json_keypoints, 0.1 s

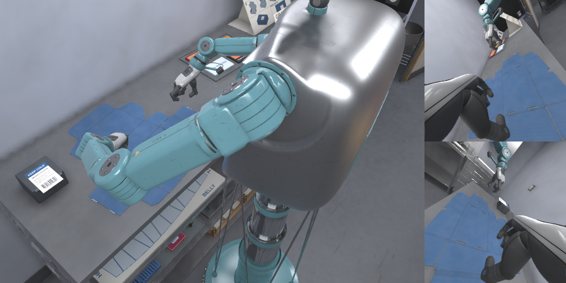R 485 -178 146, 4 11 -99, 40 91 11, 28, tips 16 17 107, 16 77 108, 6 43 74. L 484 173 143, 4 -11 -99, -41 91 -11, 28, tips 16 -17 107, 16 -77 107, 6 -44 74. Base. Camera -160 666 1040, 35 -58 -73, -85 -53 2
{"right": {"points": [479.9, -191.3, 264.9, 474.9, -200.3, 143.0, 494.1, -156.4, 148.5], "thumb": [15.9, 16.7, 107.1], "index": [16.1, 76.5, 107.5], "middle": [6.1, 43.5, 74.2]}, "left": {"points": [479.0, 185.4, 261.8, 474.3, 194.6, 139.9, 494.1, 150.8, 145.4], "thumb": [16.4, -16.9, 106.6], "index": [16.0, -76.9, 107.5], "middle": [6.3, -43.7, 74.2]}, "base": [0.0, 0.0, 0.000]}

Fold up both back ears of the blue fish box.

{"right": {"points": [490.6, -177.9, 262.0, 486.9, -186.7, 139.9, 503.4, -141.5, 145.8], "thumb": [15.9, 16.4, 107.3], "index": [16.5, 76.7, 107.6], "middle": [6.1, 43.5, 74.3]}, "left": {"points": [489.3, 197.3, 262.0, 486.0, 206.0, 140.0, 502.6, 161.0, 145.9], "thumb": [16.1, -16.7, 106.6], "index": [15.7, -77.0, 107.5], "middle": [6.3, -43.7, 74.4]}}
